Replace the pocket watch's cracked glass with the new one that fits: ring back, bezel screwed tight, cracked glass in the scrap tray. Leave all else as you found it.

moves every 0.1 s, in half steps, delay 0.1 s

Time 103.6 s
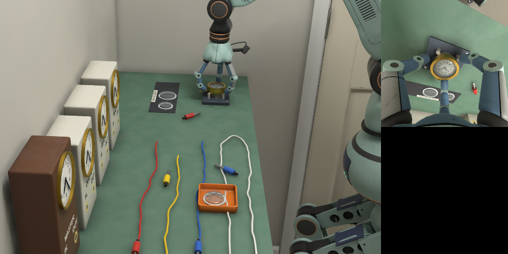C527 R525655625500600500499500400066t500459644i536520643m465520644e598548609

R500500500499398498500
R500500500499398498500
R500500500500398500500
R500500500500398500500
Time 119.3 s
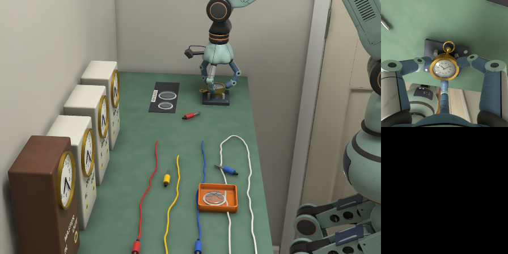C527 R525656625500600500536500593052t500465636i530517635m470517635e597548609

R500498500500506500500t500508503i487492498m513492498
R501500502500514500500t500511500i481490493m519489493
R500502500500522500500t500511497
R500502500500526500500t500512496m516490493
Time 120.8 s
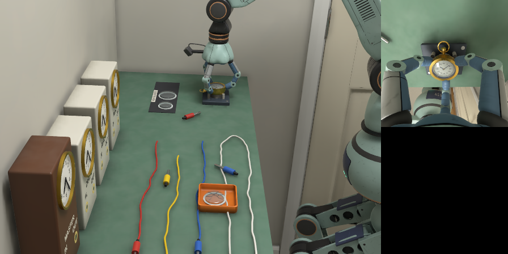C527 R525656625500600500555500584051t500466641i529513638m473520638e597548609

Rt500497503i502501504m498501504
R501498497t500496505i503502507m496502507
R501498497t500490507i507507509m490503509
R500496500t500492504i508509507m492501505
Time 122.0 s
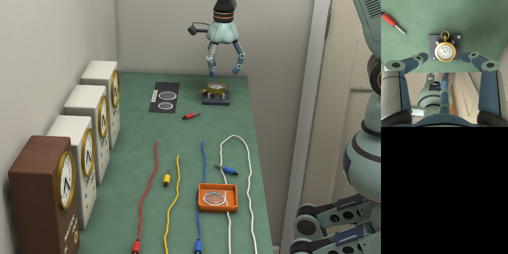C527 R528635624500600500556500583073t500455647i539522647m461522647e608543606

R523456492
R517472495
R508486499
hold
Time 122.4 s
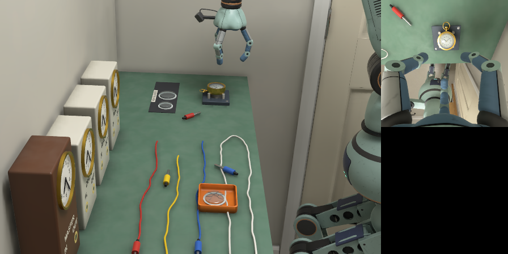C527 R532628623500600500556500583073t500455647i539522647m461522647e613540605

R500498500
hold
R500500500
hold
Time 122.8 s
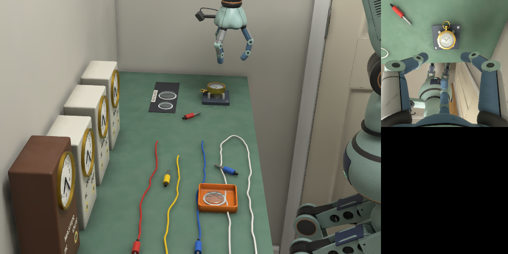C527 R532628623500600500556500583073t500455647i539522647m461522647e613540605

hold
hold
hold
hold
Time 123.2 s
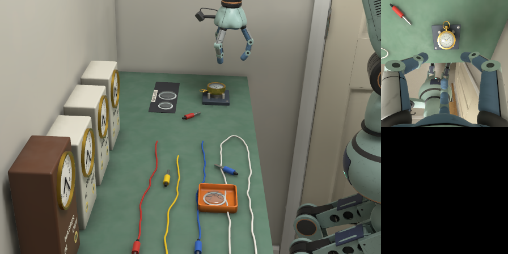C527 R532628623500600500556500583073t500455647i539522647m461522647e613540605

hold
hold
hold
hold
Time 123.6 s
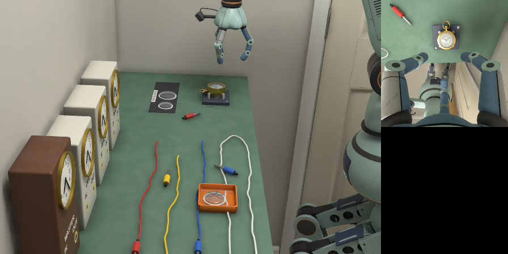C527 R532628623500600500556500583073t500455647i539522647m461522647e613540605

done
